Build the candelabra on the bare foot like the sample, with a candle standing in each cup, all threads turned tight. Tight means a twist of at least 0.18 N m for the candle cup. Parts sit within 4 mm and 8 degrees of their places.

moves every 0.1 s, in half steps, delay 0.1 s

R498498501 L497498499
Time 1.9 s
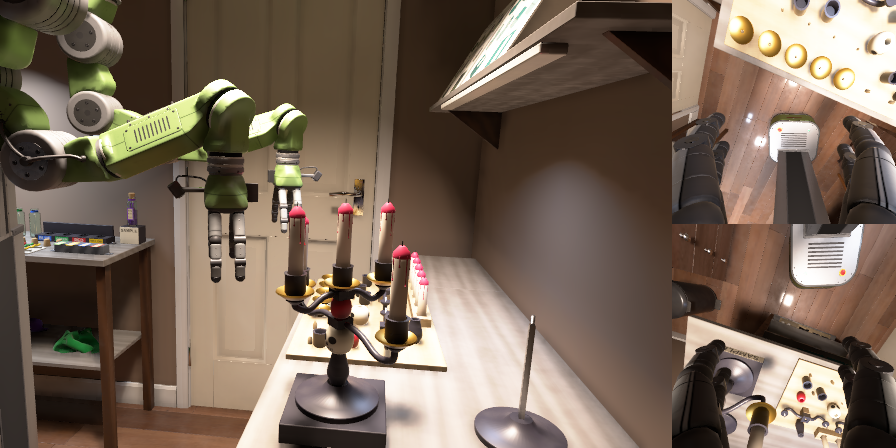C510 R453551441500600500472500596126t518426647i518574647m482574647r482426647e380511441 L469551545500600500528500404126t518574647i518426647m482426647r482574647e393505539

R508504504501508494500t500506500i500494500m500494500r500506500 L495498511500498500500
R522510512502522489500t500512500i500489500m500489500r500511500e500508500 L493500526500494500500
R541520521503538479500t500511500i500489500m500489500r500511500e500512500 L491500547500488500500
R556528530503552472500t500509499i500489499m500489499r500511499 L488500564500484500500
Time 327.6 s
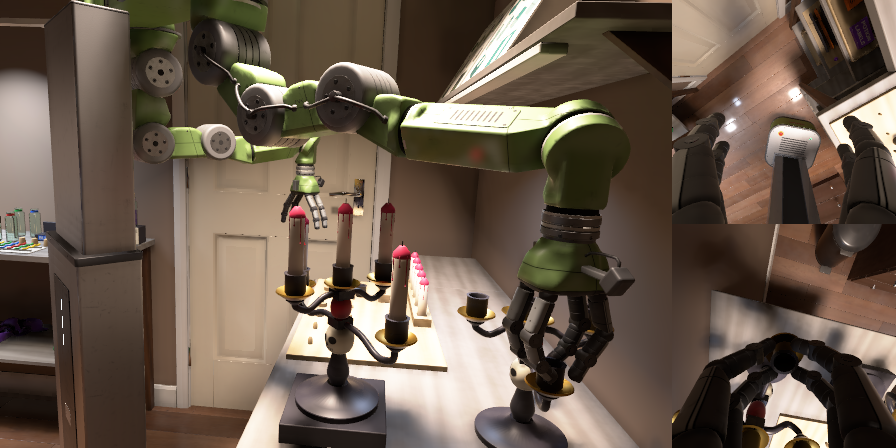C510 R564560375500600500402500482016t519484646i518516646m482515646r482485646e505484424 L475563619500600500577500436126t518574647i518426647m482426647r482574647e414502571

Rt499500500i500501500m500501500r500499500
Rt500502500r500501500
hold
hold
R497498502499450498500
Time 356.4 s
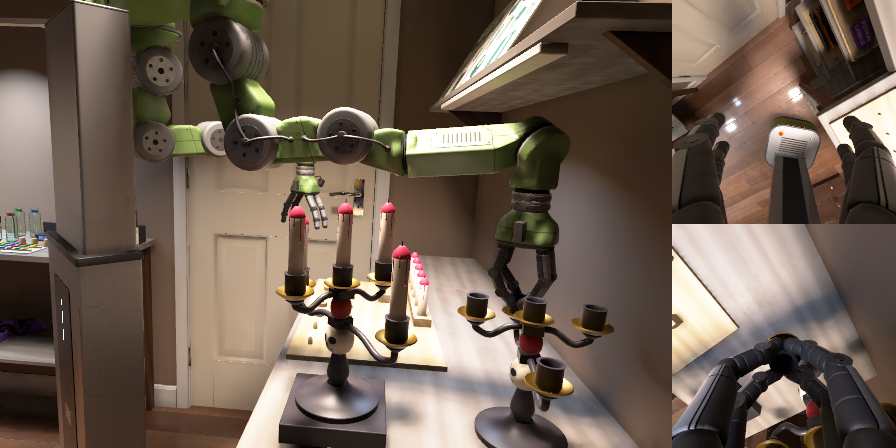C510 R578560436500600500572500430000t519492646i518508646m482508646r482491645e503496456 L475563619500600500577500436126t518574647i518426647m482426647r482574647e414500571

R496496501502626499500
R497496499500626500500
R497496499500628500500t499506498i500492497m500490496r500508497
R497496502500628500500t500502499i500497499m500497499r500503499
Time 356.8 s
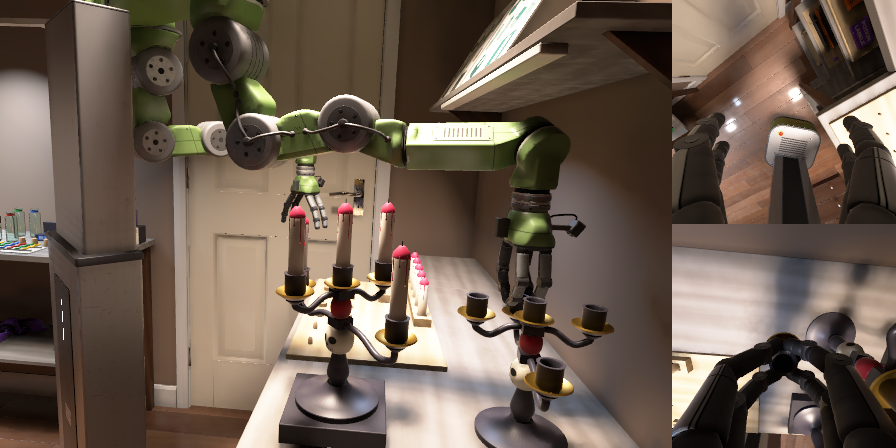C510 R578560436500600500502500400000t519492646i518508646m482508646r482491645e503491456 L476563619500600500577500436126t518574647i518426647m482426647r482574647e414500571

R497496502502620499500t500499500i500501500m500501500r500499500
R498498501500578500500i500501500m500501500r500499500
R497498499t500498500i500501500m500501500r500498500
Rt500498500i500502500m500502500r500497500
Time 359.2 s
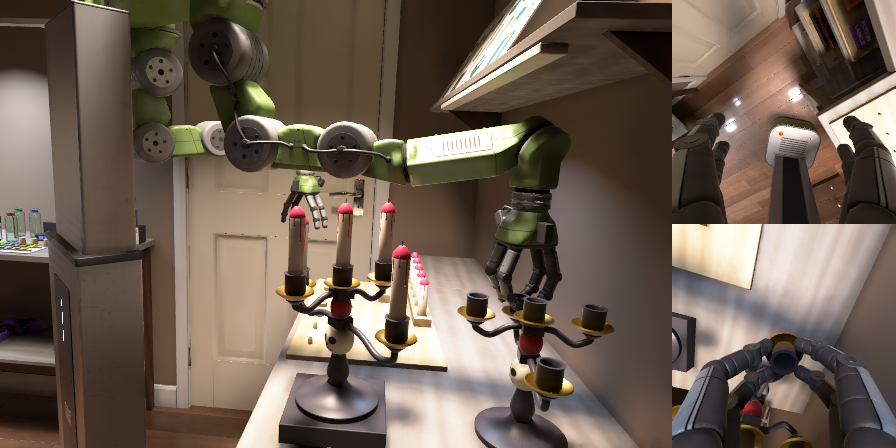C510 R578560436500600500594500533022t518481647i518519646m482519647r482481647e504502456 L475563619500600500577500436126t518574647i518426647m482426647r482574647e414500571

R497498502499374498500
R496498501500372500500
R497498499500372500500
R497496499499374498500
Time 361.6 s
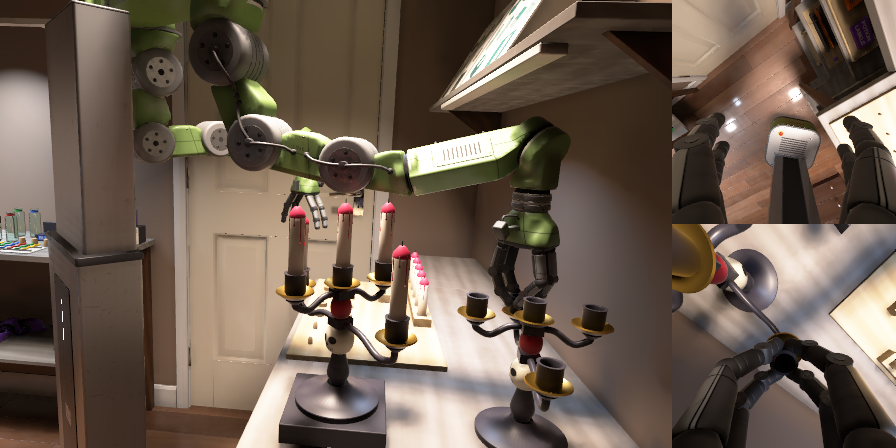C510 R578561436500600500446500584000t519492646i518509646m482508647r482492646e504508456 L476563619500600500577500436126t518574647i518426647m482426647r482574647e414500571

R497496499500628500500i500489495
R497496499500626500500
R497496499500626500500
R497496499500628500500
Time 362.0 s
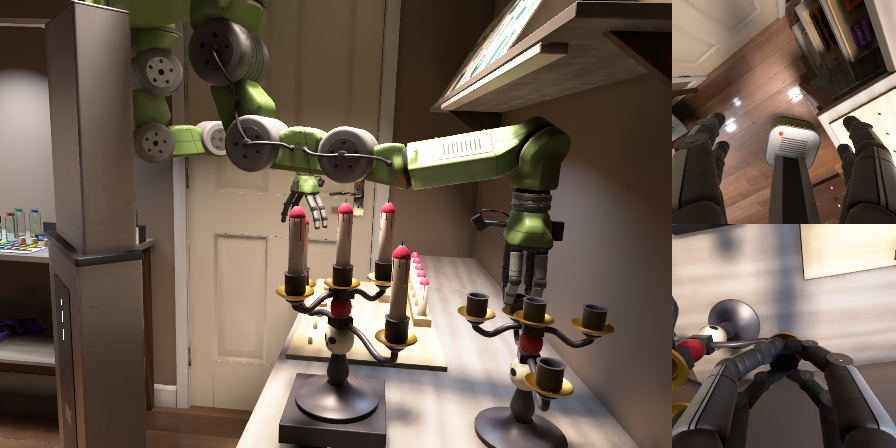C510 R578561436500600500531500595000t519492646i518509646m482508647r482492646e504504456 L475563619500600500577500436126t518574647i518426647m482426647r482574647e414500571

R497496499500628500500
R497496499499628498500
R496496501499628498500
R496496501502628499500
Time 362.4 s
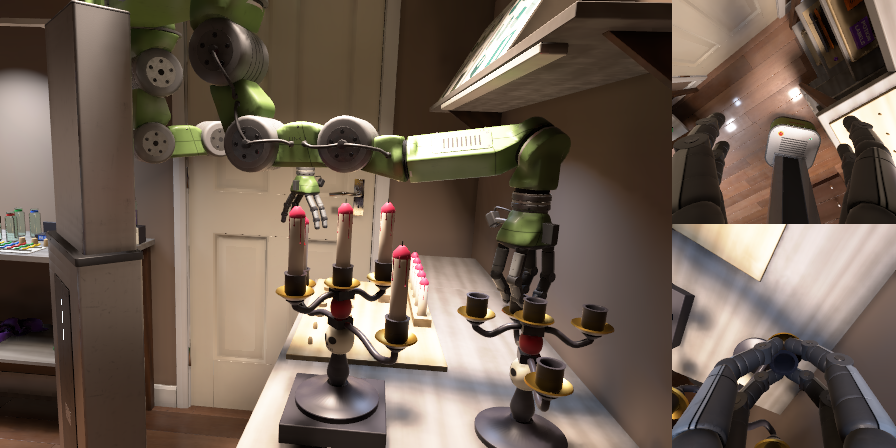C510 R578561436500600500594500534000t519492646i518508646m482508647r482492646e504500456 L475563619500600500577500436126t518574647i518426647m482426647r482574647e414500571

R497496499502626499500
R497496499500626500500
R496496501500628500500
R498496501502628499500
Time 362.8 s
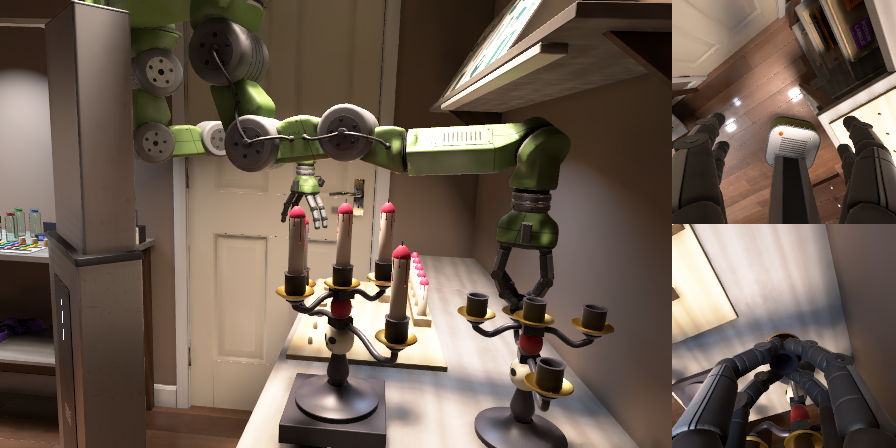C510 R578561436500600500586500448000t519492646i518508646m482508647r482492646e503495456 L475563619500600500577500436126t518574647i518426647m482426647r482574647e414500571

R498496501502628499500
R498496501500626500500
R498496501500626500500
R498496501500628500500t499506497i500492496m501490495r500510496
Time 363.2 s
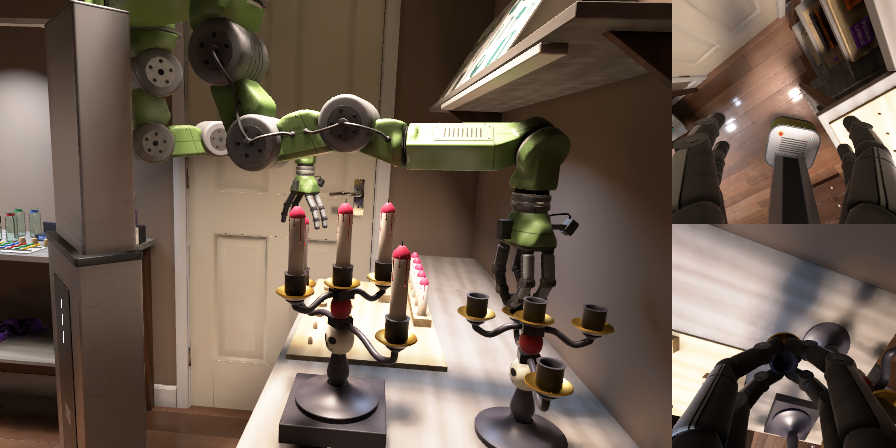C510 R578561436500600500513500401000t519492646i518508646m482507647r482492646e504491456 L475563619500600500577500436126t518574647i518426647m482426647r482574647e414500571

R497498499500628500500t500502499i500497499m500497499r500503499
R497498499500620500500t500499500i500501500m500501500r500499500
R497496499500578500500t500499500i500501500m500501500r500499500
Rt500498500i500502500m500501500r500498500
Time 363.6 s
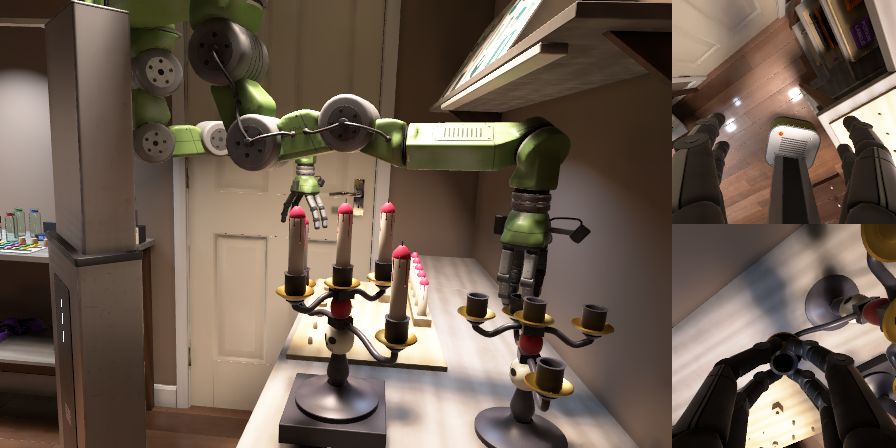C510 R578561436500600500434500425003t520491646i518510646m482509647r482491646e504491456 L475563619500600500577500436126t518574647i518426647m482426647r482574647e414500571

R497498499500506500500t500498500i500502500m500502500r500498500
Rt500494500i500506500m500507499r500494500
Rt499491500i500510500m500511499r500489500
Ri500511500m500511499r500489500
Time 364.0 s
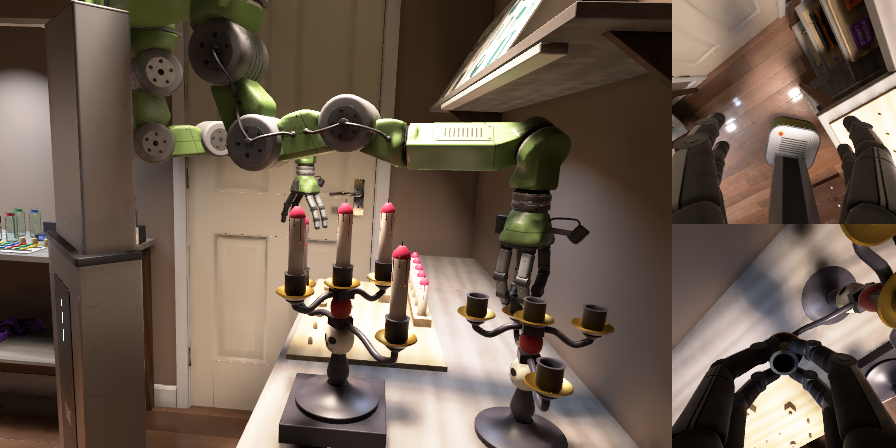C510 R578561436500600500430500429011t520487647i518514646m482513647r482487646e504491456 L475563619500600500577500436126t518574647i518426647m482426647r482574647e414500571

Rt499496500i500505500m500505500r500493500e497546502
Ri500501500m500501500r500499500e497546502
Ri500498500m500498500
Rr500502500
R497498502499492498500e500512500 Le503498501
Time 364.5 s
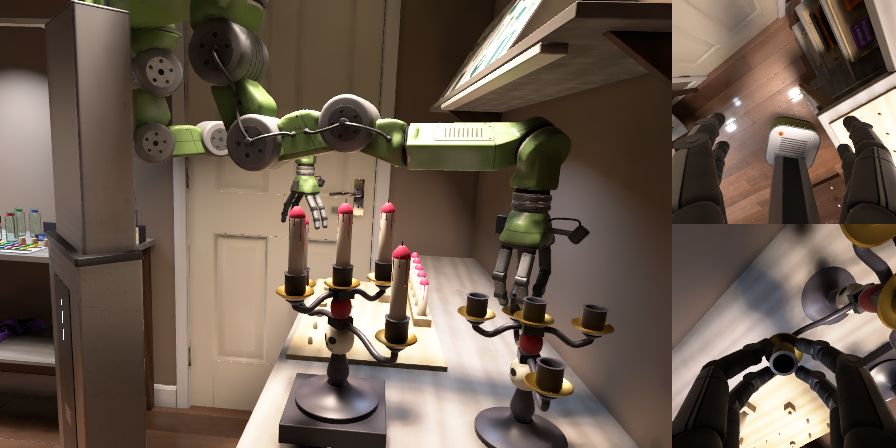C510 R578561436500600500430500429023t518481647i518520646m482520647r482480646e504491456 L476563619500600500577500436126t518574647i518426647m482426647r482574647e414500571

R498498501499450498500
R497498499500404500500
R497496499500378500500
R496498501500374500500
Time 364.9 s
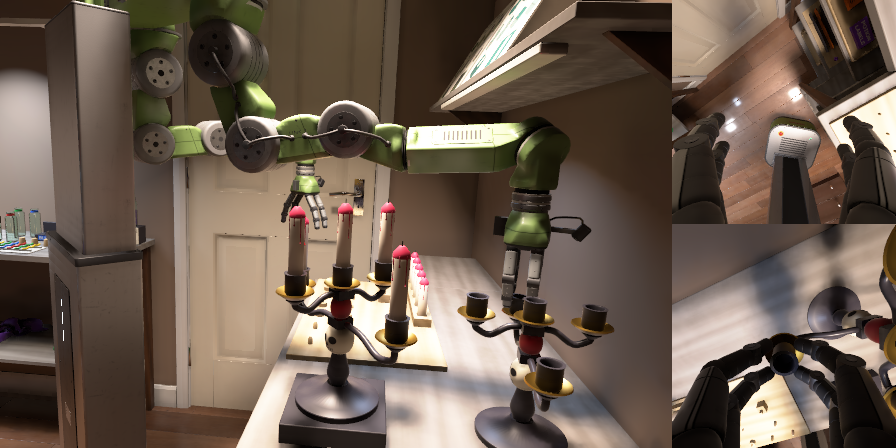C510 R578561436500600500457500410022t518481647i518519646m482519646r482481646e504494456 L475563619500600500577500436126t518574647i518426647m482426647r482574647e414500571

R496498501499372498500
R497496499499372498500
R496498501498374501500
R498496501498374501500
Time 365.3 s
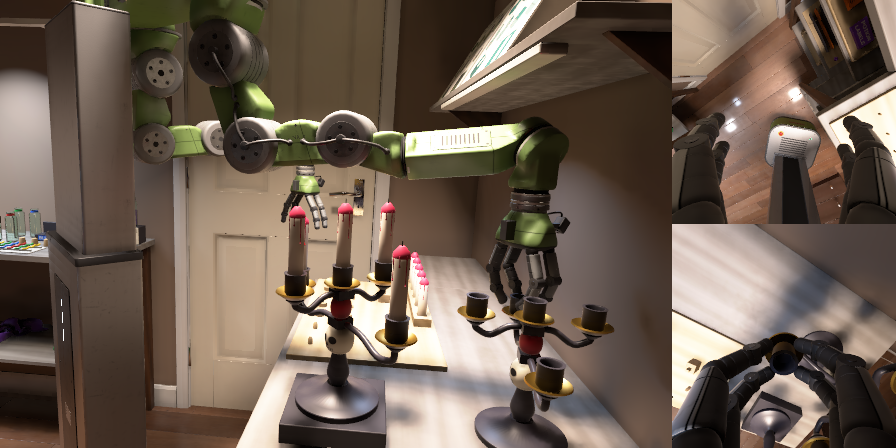C510 R578560436501600500553499415022t518481647i518519646m482519646r482481646e503498456 L475563619500600500577500436126t518574647i518426647m482426647r482574647e414500571

R498498501500372500500
R497498499500372500500
R496498498500374500500
R496498501500372500500
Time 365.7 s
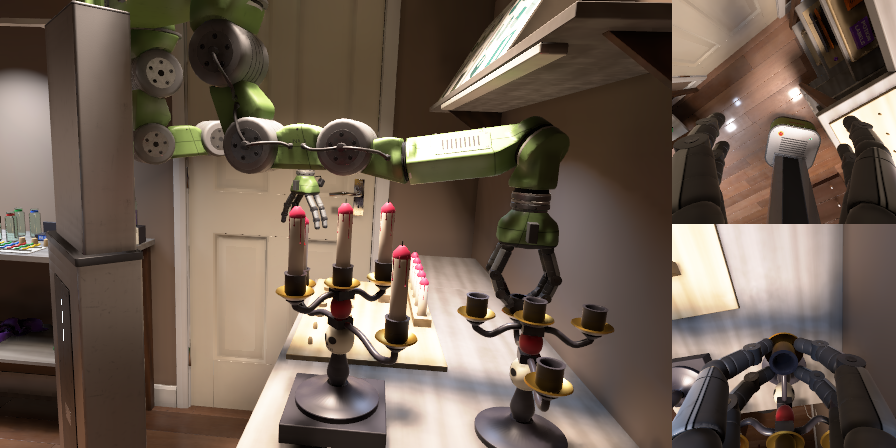C510 R578561436500600500599500488022t518481647i518519646m482519646r482481646e503501456 L476563619500600500577500436126t518574647i518426647m482426647r482574647e414500571

R498496501499372498500
R497498502497374499500
R497498502498374501500
R497498499498372501500
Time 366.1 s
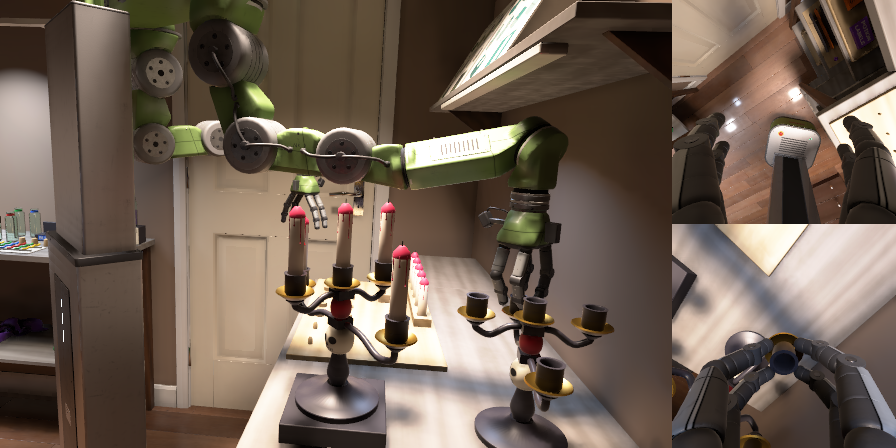C510 R578560436501600500579499562022t518481647i518519646m482519646r482481646e503505456 L475563619500600500577500436126t518574647i518426647m482426647r482574647e414500571

R499496498500372500500
R497498499500374500500
R496496501500374500500
R496498501497374499500
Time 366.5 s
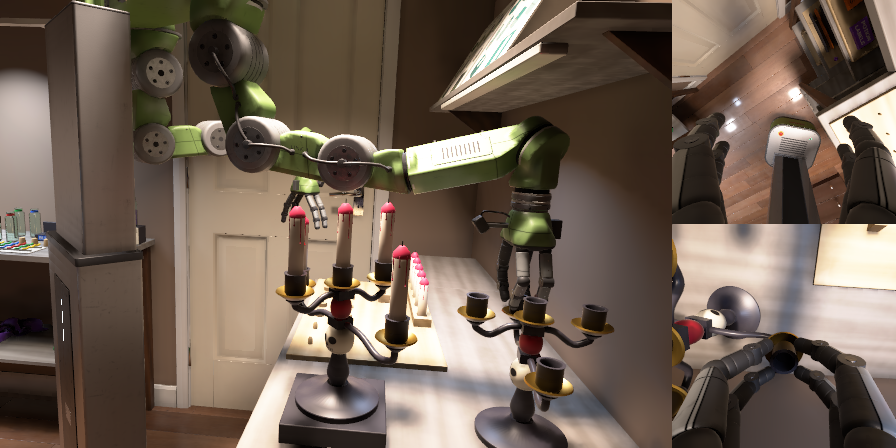C510 R578561436500600500489500599022t518481647i518519646m482519646r482481646e504508456 L476563619500600500577500436126t518574647i518426647m482426647r482574647e414500571

R497498499499372498500
R498498501500372500500
R497496499498374501500
R497496502497374499500t500503500i500498500m500497500r500502500
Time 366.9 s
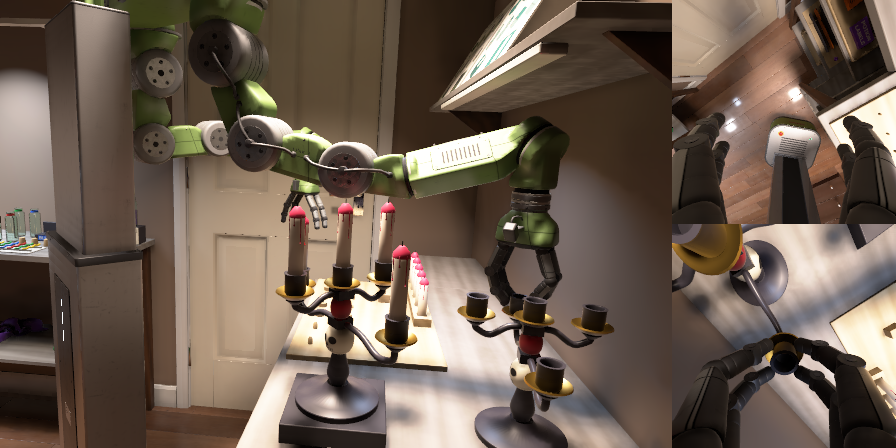C510 R578560436500600500416500554022t518481647i518519646m482519646r482481646e504511456 L475563619500600500577500436126t518574647i518426647m482426647r482574647e414500571

R496498501499372498500t500505500i500496500m500495500r500504500
R496498501500380500500i500496500r500504500
R497498499500422500500t500505500i500496500m500495500r500505500
Rt500505500i500496500m500495500r500505500
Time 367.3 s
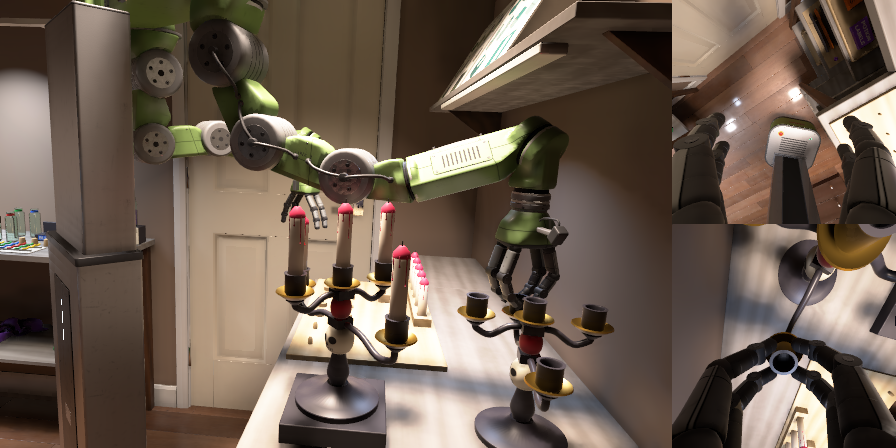C510 R578560436500600500404500472014t518485647i518516646m482515647r482484646e505513456 L475563619500600500577500436126t518574647i518426647m482426647r482574647e414500571

Rt500505500i500496500m500495500
R496498501500508500500t500505500i500496500m500495500r500505500
R496498501500550500500t500505500i500496500m500494500r500505500
R497498499500596500500t500506500i500501500m500494500r500501500
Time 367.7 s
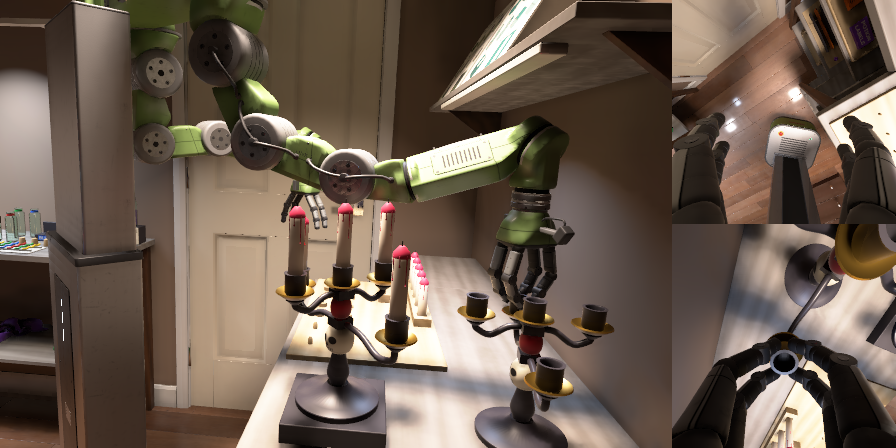C510 R578560436501600500405501468006t519490647i518512646m482512647r482488647e505513456 L475563619500600500577500436126t518574647i518426647m482426647r482574647e414500571

R497498499500622500500t500503499i500497499m500495498r500503499
R496498501500626500500t500506496i500491496m500490494r500508496
R496498501502628499500t500509495i500485494m500485492r500513494
R497498499502628499500t499509495i500487494
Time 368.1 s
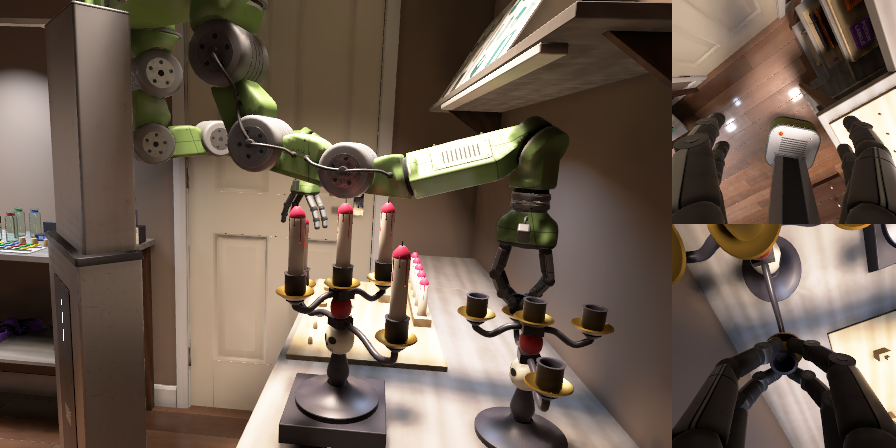C510 R578560436500600500415500552002t519492647i518510646m482509647r482490646e504511456 L475563619500600500577500436126t518574647i518426647m482426647r482574647e414500571

R497496499502628499500t499509496i500489496r500512495
R497496499500626500500
R497496499500626500500
R497496499502628499500
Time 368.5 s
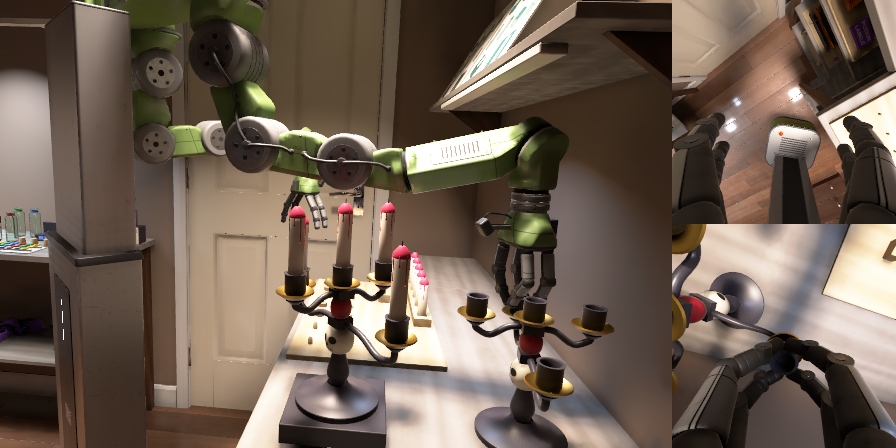C510 R578561436500600500487500599000t519493646i518509646m482509646r482492646e504507456 L475563619500600500577500436126t518574647i518426647m482426647r482574647e414500571

R497496499502628499500
R497496499502628499500
R498496501500628500500
R498496501502628499500
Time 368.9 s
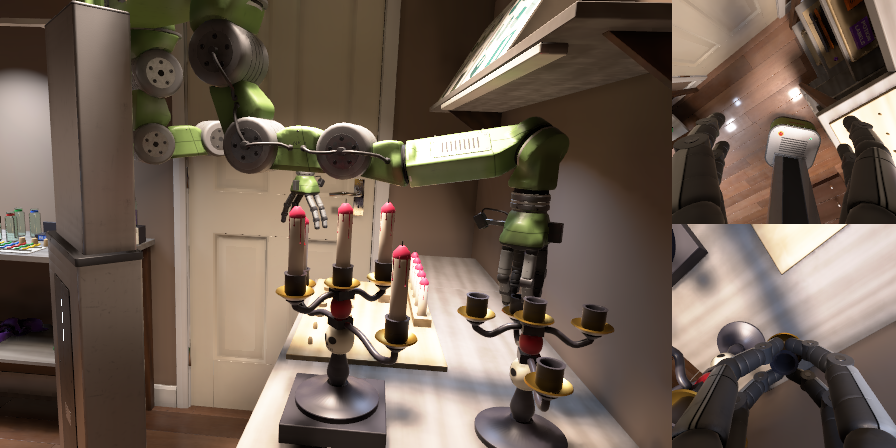C510 R578561436501600500570500572000t519493646i518509646m482509646r482492646e503503456 L475563619500600500577500436126t518574647i518426647m482426647r482574647e414500571

R497496499502626499500
R497496499502626499500
R497496499500628500500
R497496499500628500500
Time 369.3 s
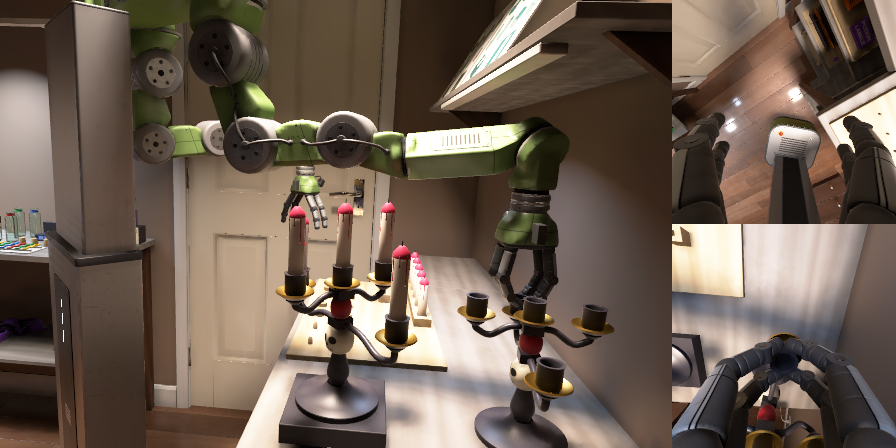C510 R578561436500600500600500491000t519493646i518509646m482508646r482492646e503498456 L475563619500600500577500436126t518574647i518426647m482426647r482574647e414500571

R497496499502628499500
R497496499502628499500
R497496499500628500500
R498496501500628500500
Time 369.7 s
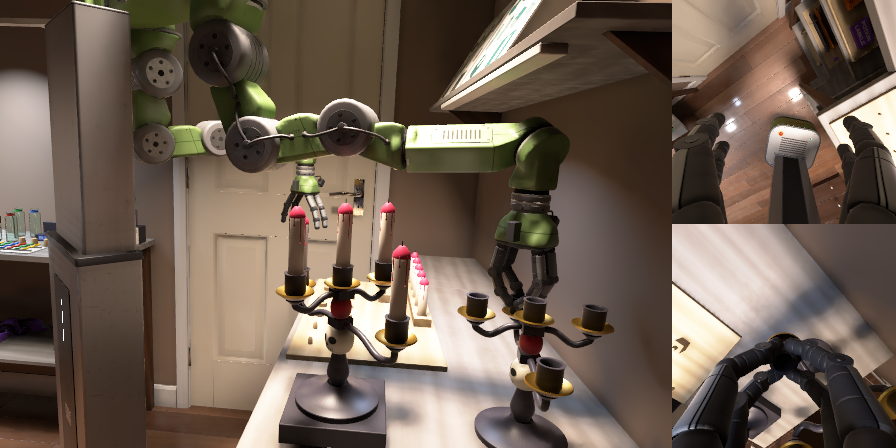C510 R578561436500600500554500416000t519493646i518509646m482508646r482492646e503493456 L475563619500600500577500436126t518574647i518426647m482426647r482574647e414500571

R498496501500626500500
R497496499502626499500t499507497i500492496m500491496r500508496
R497496499501628497500t500502499i500497499m500497499r500503499
R497496499499620498500t500499500i500501500m500501500r500499500
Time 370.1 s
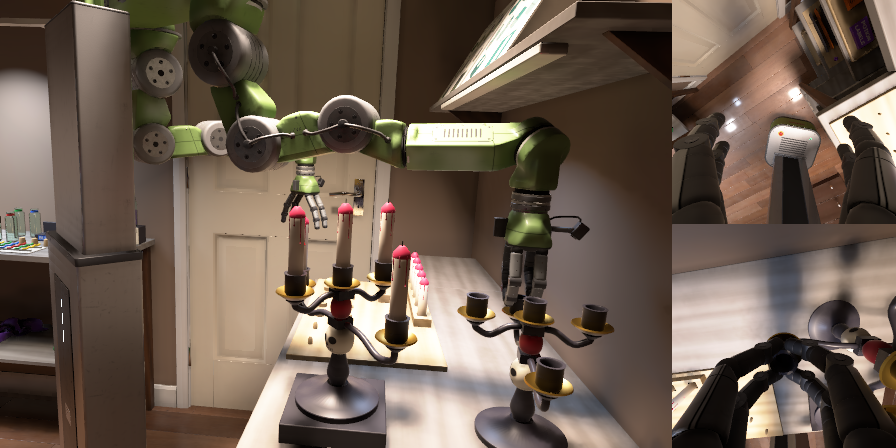C510 R578561436500600500469501405000t519492646i518508646m482508646r482491646e504492456 L475563619500600500577500436126t518574647i518426647m482426647r482574647e414500571

R498496501500578500500t500499500m500501500r500499500
Rt500499500i500502500m500502500r500498500
R497498499500506500500t500498500i500502500r500498500
Rt500493500i500506500m500505500r500494500
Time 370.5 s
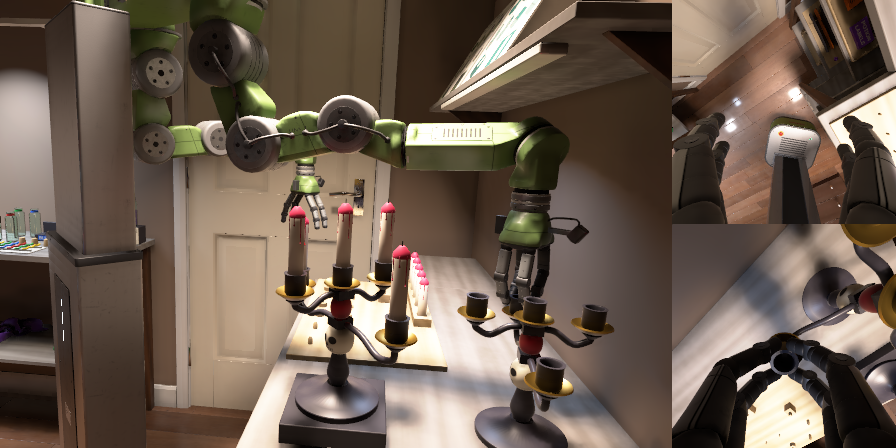C510 R578561436501600500430500429004t519490647i518511646m482511647r482490646e503492456 L475563619500600500577500436126t518574647i518426647m482426647r482574647e414500571

Rt499489499i500510500m500509499r500490500
Rt499492500i500511500m500510499r500489500
Rt499497500i500505500m500505500r500493500
Ri500501500r500499500
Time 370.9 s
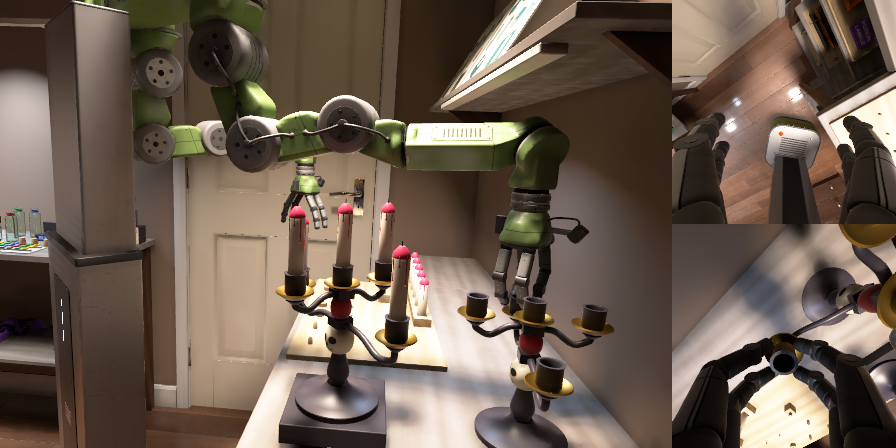C510 R578561436501600500430500429022t519481646i518519646m482518646r482481646e503492456 L475563619500600500577500436126t518574647i518426647m482426647r482574647e414500571

R496498501500492500500i500498500e500512500 Le501498502
R496498501500450500500m500499500
R496498501500406500500
R498496501500382500500
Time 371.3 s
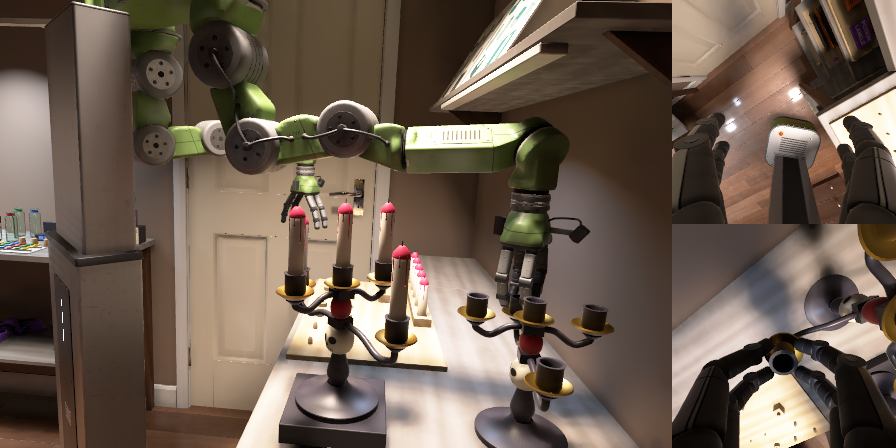C510 R578561436500600500447500415022t518481647i518519646m482520646r482480646e503494456 L475563619500600500577500436126t518574647i518426647m482426647r482574647e414500571

R497498499500376500500
R497498499500374500500
R496498501500374500500
R496498501500376500500
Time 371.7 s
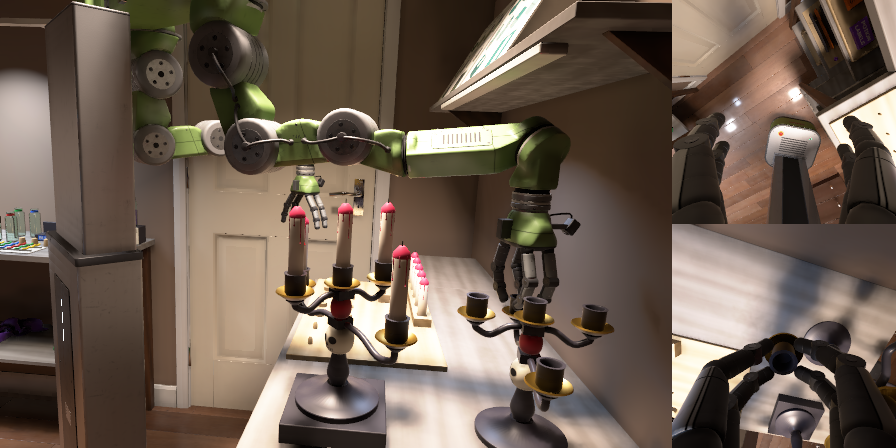C510 R578561436500600500531500405022t518481647i518519646m482520646r482480646e503497456 L475563619500600500577500436126t518574647i518426647m482426647r482574647e414500571

R497498502500376500500
R498498501500374500500
R497498499500374500500
R497498499500376500500
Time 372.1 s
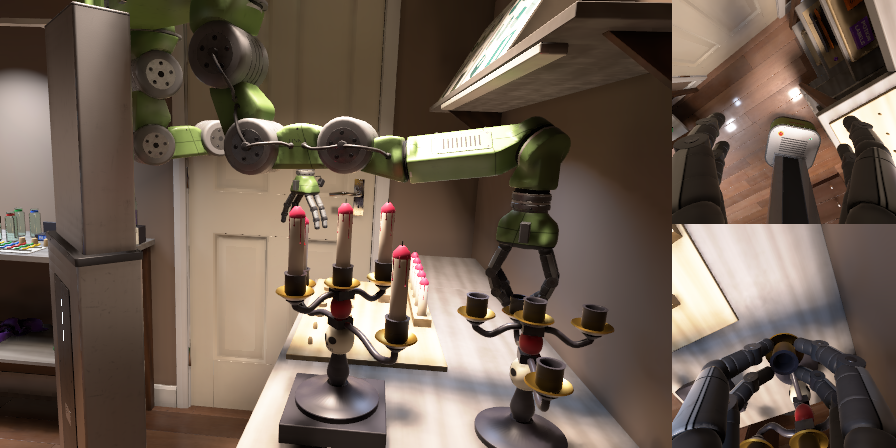C510 R578561436500600500593500463022t518481647i518519646m482520646r482480646e504500456 L475563619500600500577500436126t518574647i518426647m482426647r482574647e414500571

R496498501500376500500
R498498501500376500500
R497498499500374500500
R497498499500374500500
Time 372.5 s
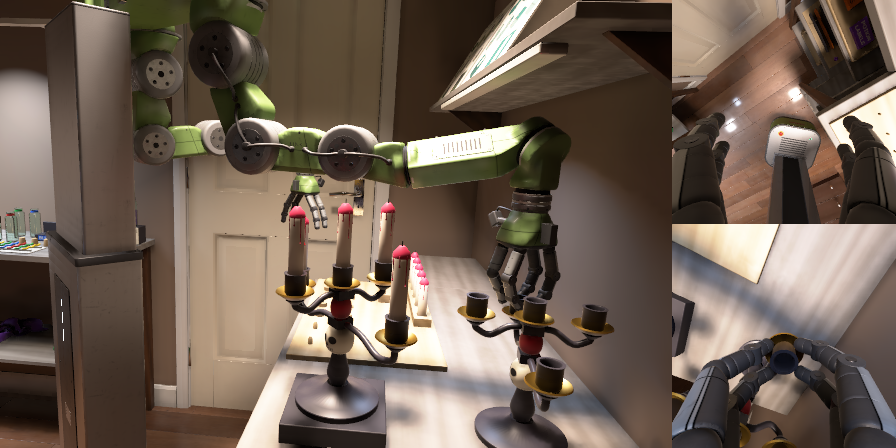C510 R578561436499600500588500548022t518481647i518519646m482520646r482480646e504504456 L475563619500600500577500436126t518574647i518426647m482426647r482574647e414500571

R496498501499374498500
R497496502499376498500
R497498502500376500500
R497498499500376500500
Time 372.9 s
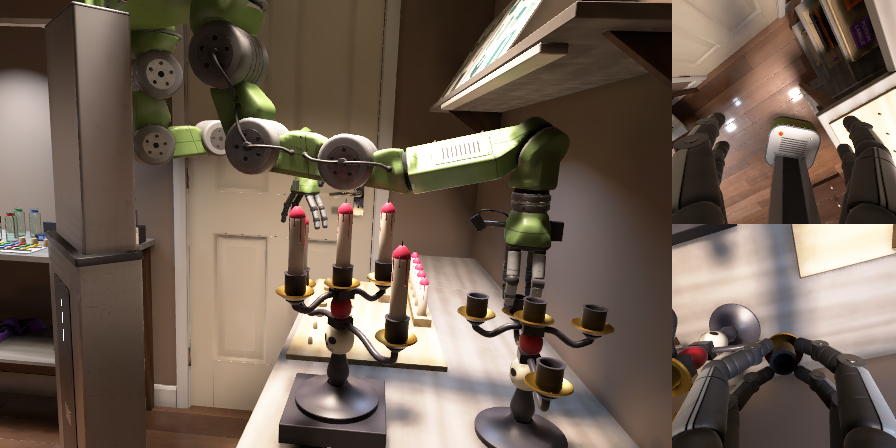C510 R578561436500600500518500598022t518481647i518519646m482520646r482480646e504507456 L475563619500600500577500436126t518574647i518426647m482426647r482574647e414500571

R497498499500376500500
R497498499500374500500
R497498499500374500500
R497498499500376500500
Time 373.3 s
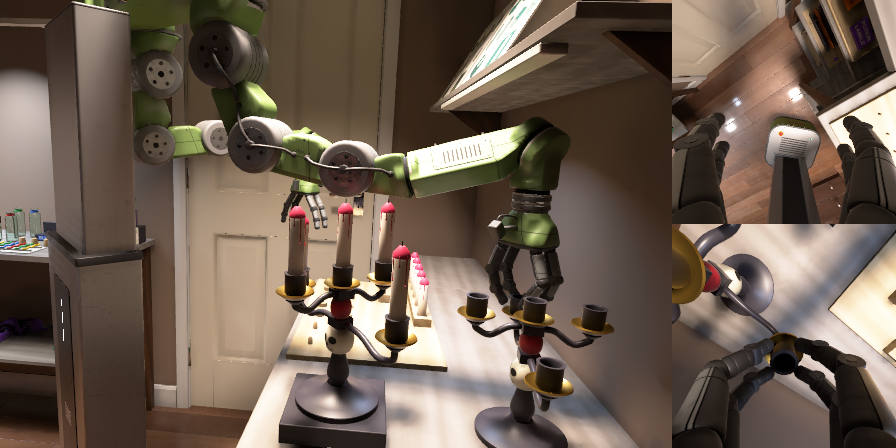C510 R578561436500600500436500577022t518481647i518519646m482520646r482480646e505510456 L475563619500600500577500436126t518574647i518426647m482426647r482574647e414500571

R496496501499376498500t500503500i500498500m500498500r500502500
R497496502499374498500t500505500i500496500m500495500r500504500
R497498502500382500500t500505500
R497498499500424500500t500505500i500496500m500495500r500504500
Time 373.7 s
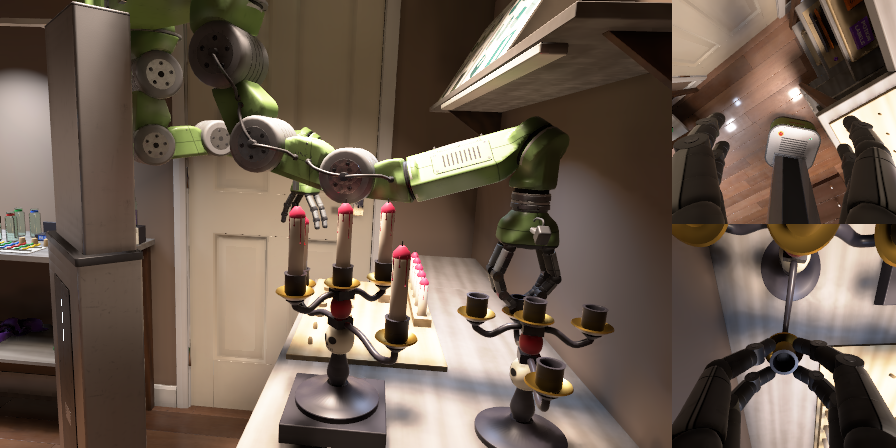C510 R578561436500600500400500500016t518485647i518517646m482517646r482483646e505513456 L475563619500600500577500436126t518574647i518426647m482426647r482574647e414500571

Rt500505500i500496500m500495500r500504500
Rt500505500i500496500m500495500r500504500
Rt500505500i500496500m500495500r500504500
R496498501500500500500t500500499i500496501m500500499r500504501
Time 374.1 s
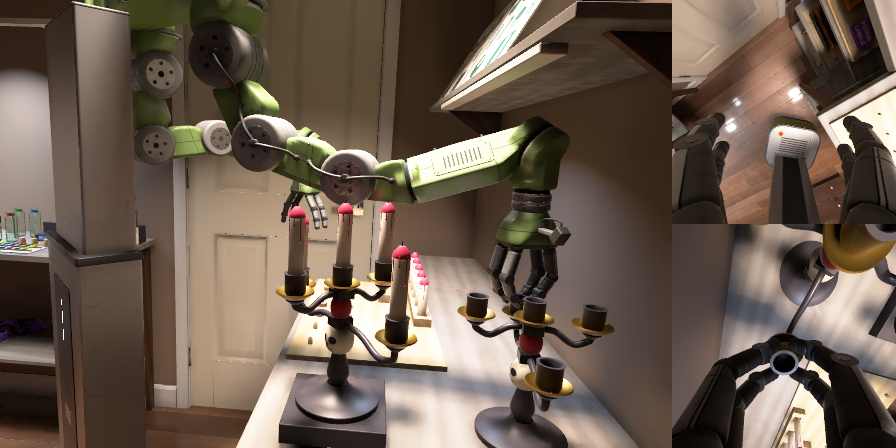C510 R578561436500600500403500477007t518490647i518513646m482513647r482487646e505514456 L476563619500600500577500436126t518574647i518426647m482426647r482574647e414500571

Rt500499499i500496500m500501499r500499500
R496498501500508500500i500495500
R498498501500548500500i500494499
R498498501500590500500t500502500i500497499m500498500r500504499
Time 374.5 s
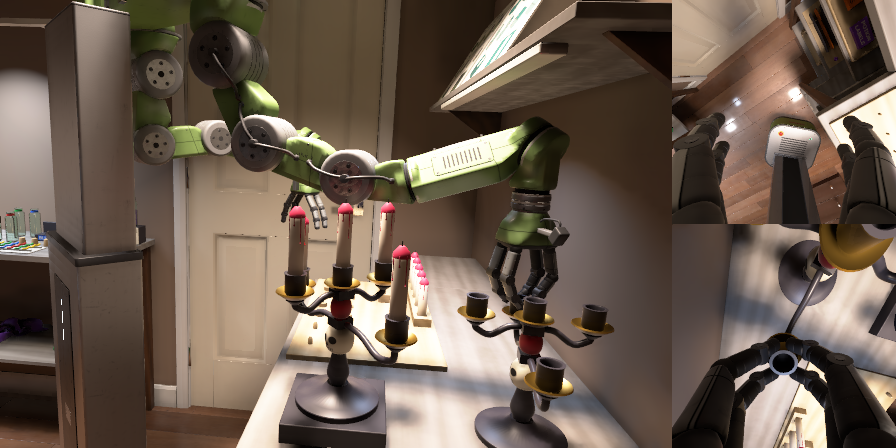C510 R578561436500600500402500482005t518488647i518509647m482513646r482486647e505514456 L475563619500600500577500436126t518574647i518426647m482426647r482574647e414500571

R497498502500614500500t500505498i500494497m500493498r500510497
R497496502500622500500t500508496i500490494m500487495r500514495
R498496501500622500500t500508496i500489494m500486494r500514494
R498496501500622500500m500488495
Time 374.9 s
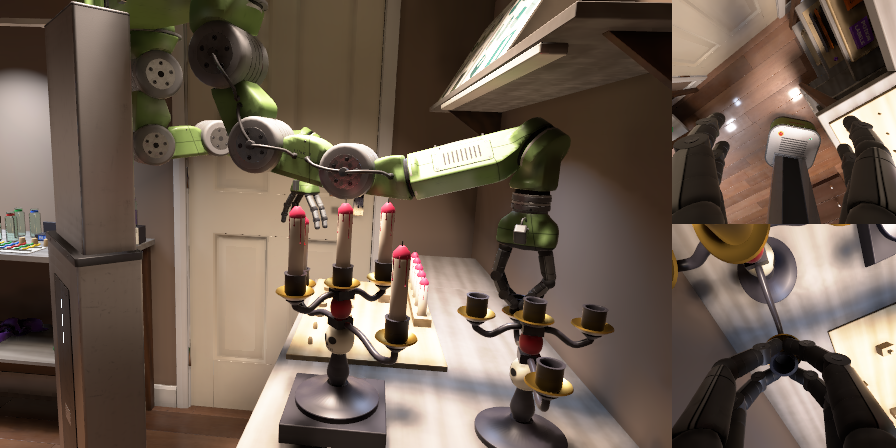C510 R578561436499600500418499557000t519492645i518505645m482511646r482489646e505511456 L476563619500600500577500436126t518574647i518426647m482426647r482574647e414500571

R498494501499622498500r500512495
R498494501499622498500
R498494501500620500500t500505498
R498494501500620500500e503484501
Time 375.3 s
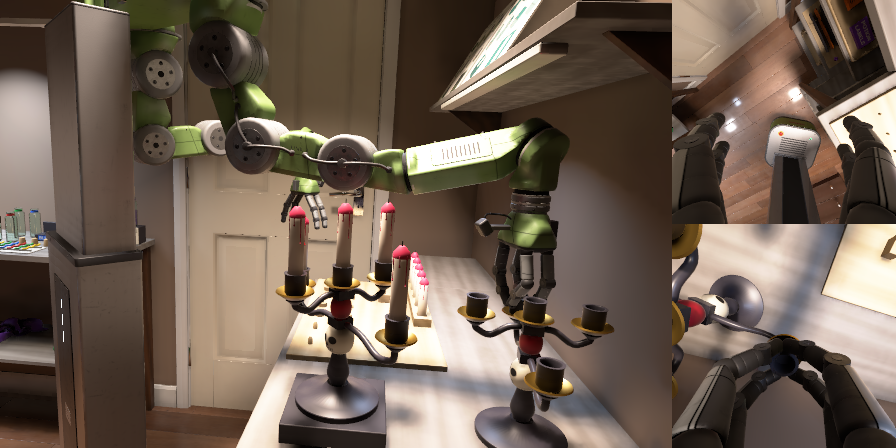C510 R578561436500600500479500598000t519493645i518505645m482511646r482490646e504507456 L475563619500600500577500436126t518574647i518426647m482426647r482574647e414500571

R500494500500622500500
R500494500500622500500
R499494498499622498500
R499494498499620498500
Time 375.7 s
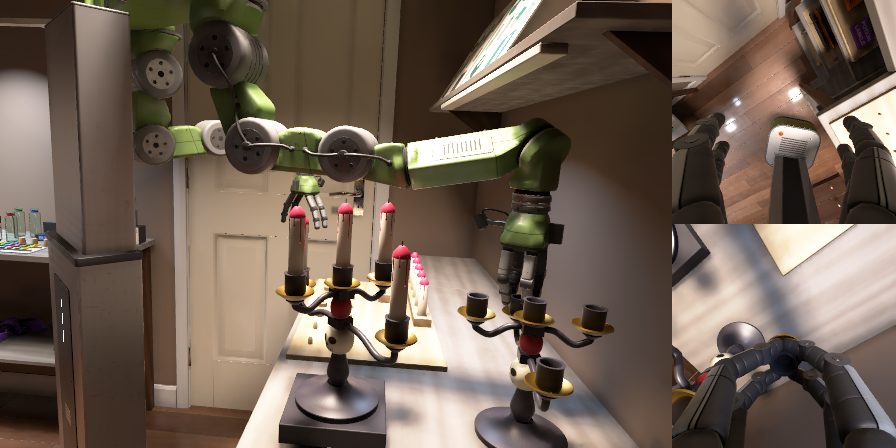C510 R578561436499600500568500573000t519493645i518505645m482511646r482490646e504504456 L475563619500600500577500436126t518574647i518426647m482426647r482574647e414500571

R499494498500620500500
R497494499502622499500
R497494499499622498500e500490500
R496494498499622498500e500498500
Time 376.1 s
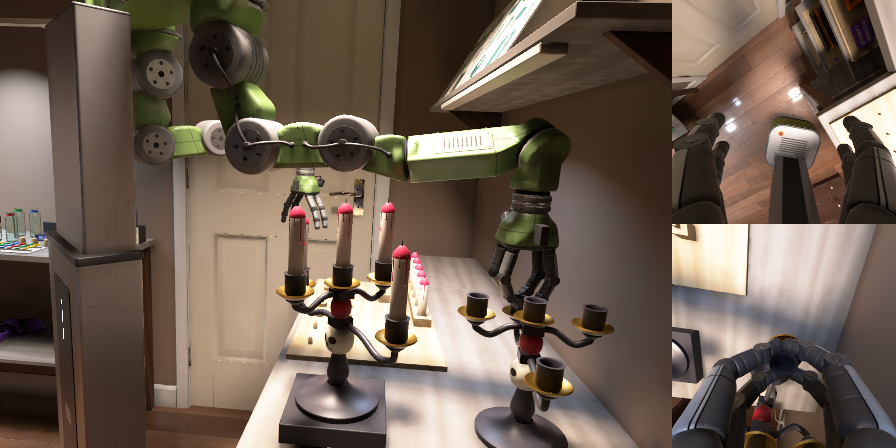C510 R578561436500600500600500497000t519493645i518505645m482511646r482490646e504499456 L476563619500600500577500436126t518574647i518426647m482426647r482574647e414500571

R496494498500620500500e503500501
R496496498500620500500e503498498
R494496499500622500500e503500501
R494496499500622500500e502500499
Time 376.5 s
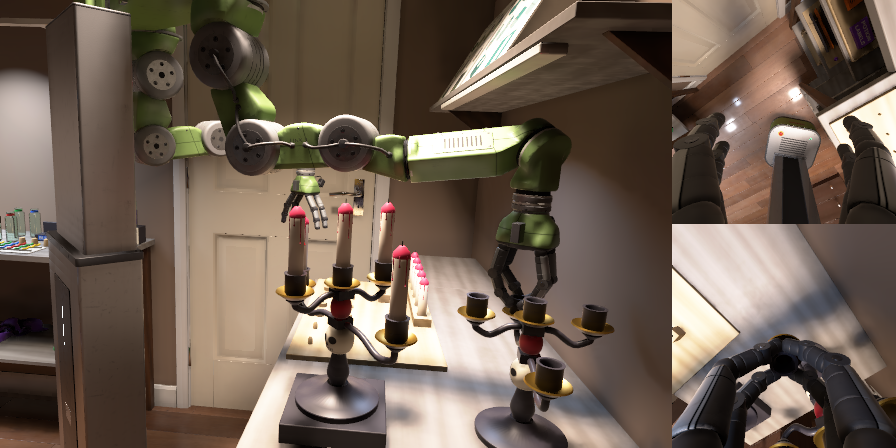C510 R579561436500600500564500423000t519493645i518505645m482511646r482490646e504499456 L476563619500600500577500436126t518574647i518426647m482426647r482574647e414500571

R494496499500622500500e502500499
R494496499500618500500e503500501
R494496499500608500500
R496496501500596500500
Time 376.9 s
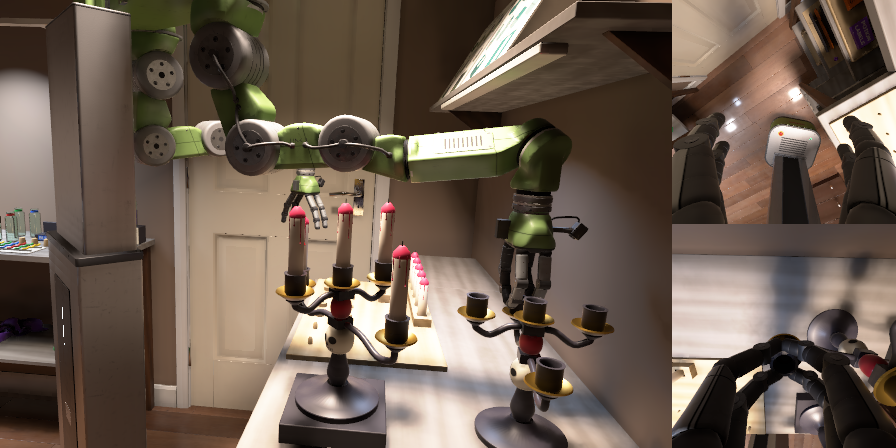C510 R579561436500600500486500401000t519492645i518504645m482510646r482492645e504499456 L476563619500600500577500436126t518574647i518426647m482426647r482574647e414500571

R496494501500576500500t499507498i500491496
R496494501500560500500r500510496
R496494501500544500500m500489495
R496494501500532500500t500508497i500491496
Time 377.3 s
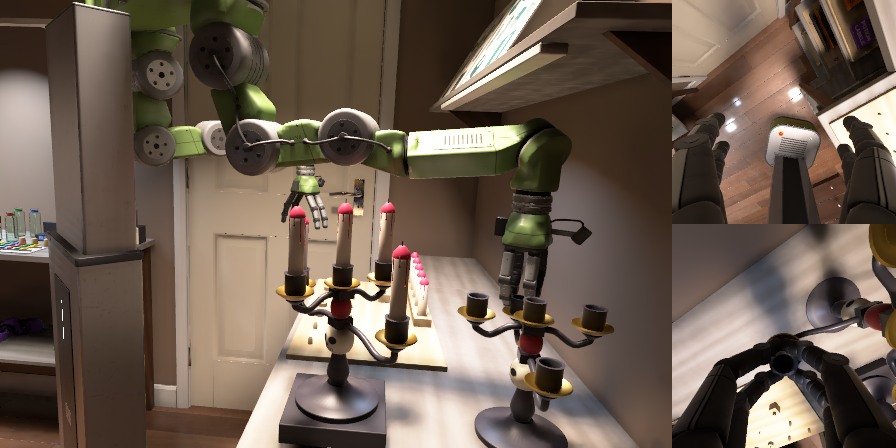C510 R578561436500600501441500420000t519492646i518503645m482510646r482493645e504497456 L476563619500600500577500436126t518574647i518426647m482426647r482574647e414500571

R496496501500522500500m500488495r500510495
R496496501500516500500
R496496501500510500500i500490495
Re500522500
